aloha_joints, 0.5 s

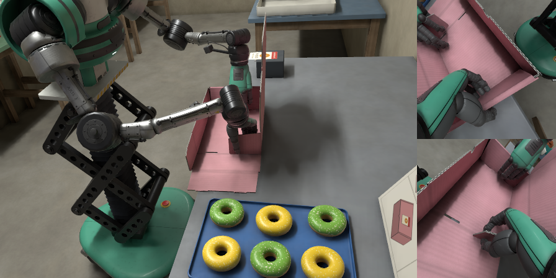R joints 34 25 -25 82 61 -88 -67, 491 -162 824, 1 -11 -99, 4 99 -11, 24, tips 14 42 122, 21 54 121, 2 109 126, -12 109 120, -28 79 109. L joints 40 24 -43 91 49 -95 -48, 458 122 837, 0 45 -89, -2 89 45, 37, tips 15 -22 124, 21 -74 125, 4 -75 125, -12 -71 121, -28 -71 110. Torso joints 294. Base. Camera 625 -989 1442, -21 80 -56, 98 19 -10
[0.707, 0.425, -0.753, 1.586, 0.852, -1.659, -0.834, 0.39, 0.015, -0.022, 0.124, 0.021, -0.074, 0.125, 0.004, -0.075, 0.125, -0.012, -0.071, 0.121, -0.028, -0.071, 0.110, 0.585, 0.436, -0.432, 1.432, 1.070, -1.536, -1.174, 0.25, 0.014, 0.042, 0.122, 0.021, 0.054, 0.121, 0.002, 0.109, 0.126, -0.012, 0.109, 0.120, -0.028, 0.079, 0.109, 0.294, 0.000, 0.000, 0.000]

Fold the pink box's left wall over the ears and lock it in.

[0.707, 0.436, -0.753, 1.578, 0.849, -1.665, -0.836, 0.22, 0.016, -0.029, 0.123, 0.021, -0.071, 0.125, 0.004, -0.071, 0.125, -0.012, -0.069, 0.121, -0.028, -0.071, 0.110, 0.596, 0.426, -0.458, 1.408, 1.043, -1.539, -1.167, 0.10, 0.018, 0.054, 0.118, 0.021, 0.046, 0.118, 0.002, 0.111, 0.125, -0.012, 0.110, 0.120, -0.028, 0.079, 0.109, 0.294, 0.000, 0.000, 0.000]
